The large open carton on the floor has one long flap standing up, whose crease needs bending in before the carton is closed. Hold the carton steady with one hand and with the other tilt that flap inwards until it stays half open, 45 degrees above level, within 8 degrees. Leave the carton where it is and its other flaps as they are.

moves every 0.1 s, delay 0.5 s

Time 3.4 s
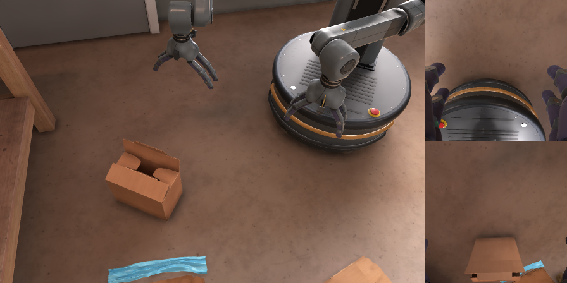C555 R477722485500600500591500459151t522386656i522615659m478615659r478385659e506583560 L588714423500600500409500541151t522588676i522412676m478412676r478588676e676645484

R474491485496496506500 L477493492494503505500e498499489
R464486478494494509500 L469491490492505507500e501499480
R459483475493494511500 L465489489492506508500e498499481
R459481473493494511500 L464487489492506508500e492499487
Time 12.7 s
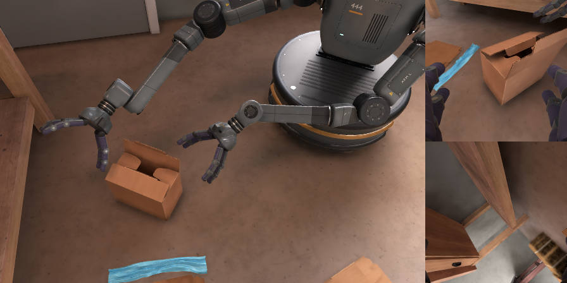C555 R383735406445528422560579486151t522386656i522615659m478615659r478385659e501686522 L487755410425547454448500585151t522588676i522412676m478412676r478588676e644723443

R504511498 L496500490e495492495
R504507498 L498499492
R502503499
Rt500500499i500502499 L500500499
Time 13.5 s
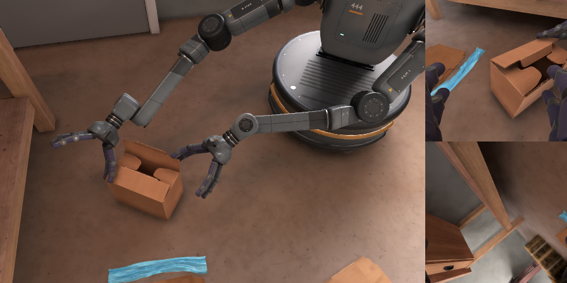C555 R386750403445528422560579486151t522386656i522614660m478615659r478385659e506695513 L482755396425547454448500585151t522588676i522412676m478412676r478588676e638715438

Ri500504497 Le500490488
Le500488485
Rm500504497 Le499488486
Ri500504497 Le499487487
L499499497
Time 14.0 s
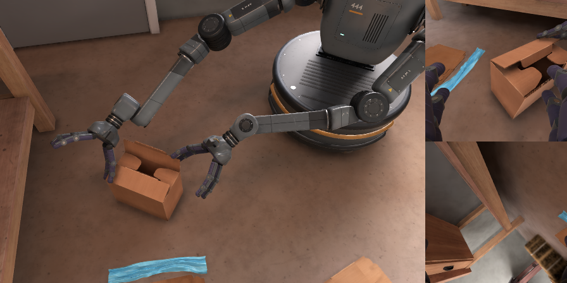C555 R387750402445529421560579486151t522386656i522614660m478614660r478385659e506695513 L482755396425547454448500585151t522588676i522412676m478412676r478588676e638715438

R500503500500501499500i500505496 L498499492
R500503500500501498500 L496499489
R501503500m500504496 L495499487
R501503500499501499500 L495502488
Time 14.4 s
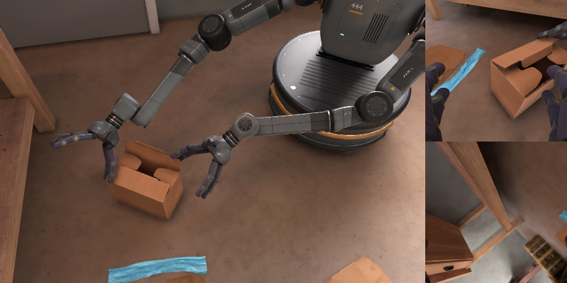C555 R387750402445528421560579486151t522386656i522615660m478615660r478385659e506695513 L482755396425547454448500585151t522588676i522412676m478412676r478588676e638710433

L496508490
R501502500500500499500i500505496m500505496 L497511492
R501502500500500499500m500506496 L498511495
L499509497
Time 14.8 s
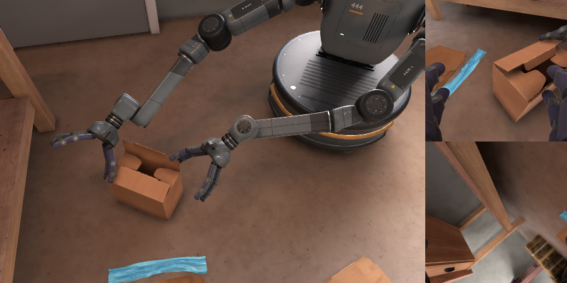C555 R386750403445529422561578486151t522386656i522615659m478615659r478385659e506694513 L481755392425547454448500585151t522588676i522412676m478412676r478588676e637707431

Rm500506496 L499506498e497497500
R501502500500500499500 L499503499r500499501e498496498
Rm500506495
Lr500498501
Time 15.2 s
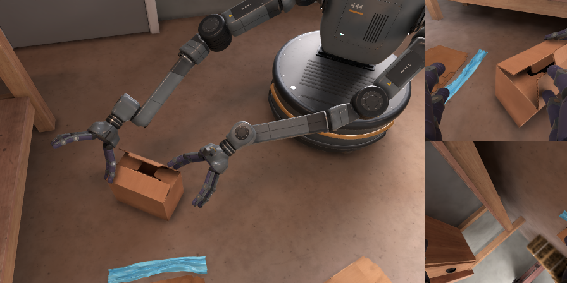C555 R386750403444529422562577484151t522386656i522616659m478615659r478385659e506695513 L479758388425547454448500585151t522588676i522412676m478412676r478588676e633706434

hold
hold
R499495501 L503496506r500499500
R497487503 L506491514e513512496
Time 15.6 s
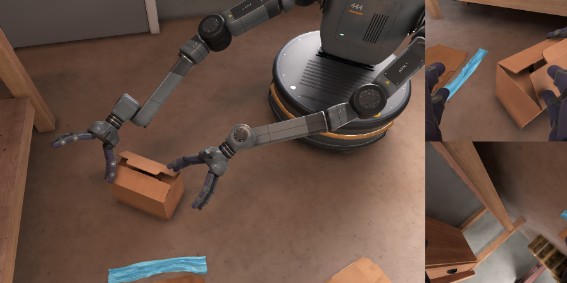C555 R386751403444529422563576483151t522386655i522616658m478615659r478385659e506695513 L479760387425547454448500585151t522588676i522412676m478412676r478588676e632705435

R493473507i500502498m500504497 L509484522r500500499e517519500
R490464512i500499500m500500499 L512480527r500501499e519520500
R491461517m500499500 L513478529e518520503
R495466520 L512480528e515518505
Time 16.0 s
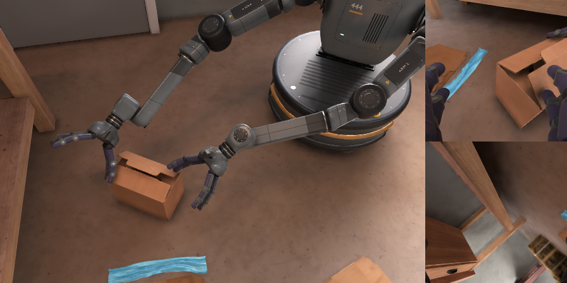C555 R386751403444529422563576484151t522386655i522616658m478616659r478385659e506695513 L479760387425547454448500585151t522588676i522412676m478412676r478587676e632705435

R498473519m500501499 L509483523e510511503
R500482516i500502499 L507487517e506505500
R501492509 L503494509
Rm500502499
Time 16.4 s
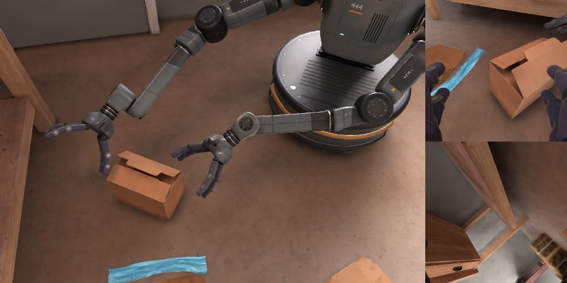C555 R383739407444529422563576484151t522386655i522615659m478615659r478385659e503689519 L484753398425547454448500585151t522588676i522412676m478412676r478587676e639712434

L500500501
hold
L500500500
hold
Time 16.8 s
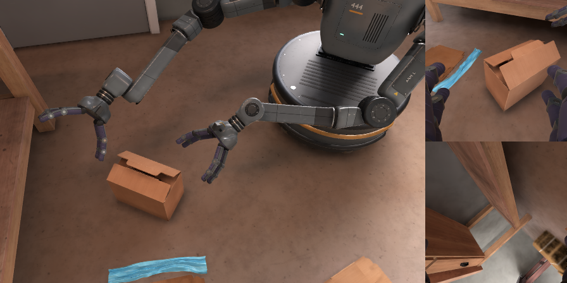C555 R382729414444529422563576484151t522386655i522615659m478614660r478385659e500682531 L487747406425547454448500585151t522588676i522412676m478412676r478587676e644717435

hold
hold
hold
hold
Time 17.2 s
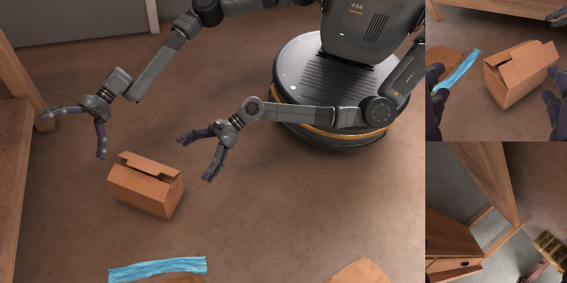C555 R382729414444529422563576484151t522386655i522616658m478616658r478385659e500682532 L487747407425547454448500585151t522588676i522412676m478412676r478587676e644717435

hold
hold
hold
hold
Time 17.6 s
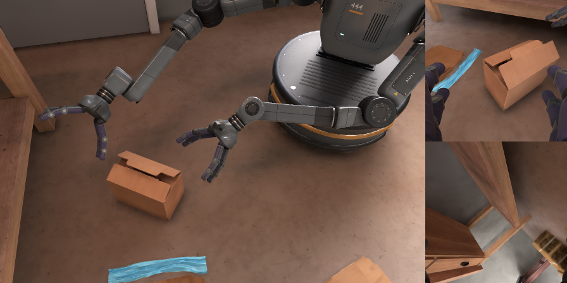C555 R382729415444529422563576484151t522386655i522616658m478616658r478385659e500682532 L487747407425547454448500585151t522588676i522412676m478412676r478587676e644717435

hold
hold
hold
hold
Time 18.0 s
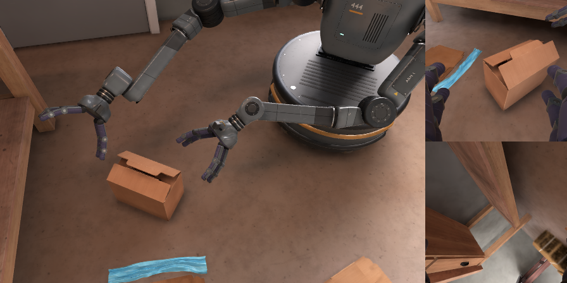C555 R382729415444529422563576484151t522386655i522616658m478616658r478385659e500682532 L487747407425547454448500585151t522588676i522412676m478412676r478587676e644717435

done
